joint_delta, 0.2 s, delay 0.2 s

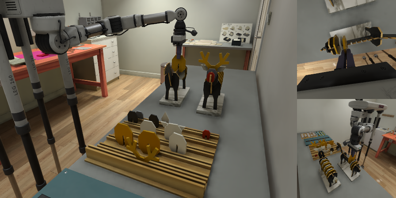R joints -82 96 85 66 87 97 15, 659 479 239, 1 0 -100, 2 -100 0, 4. Torso joints 676. Base. Camera 955 -640 493, -37 83 -41, 92 40 -2

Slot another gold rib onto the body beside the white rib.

R496466524509520466494496 T499 B500500500
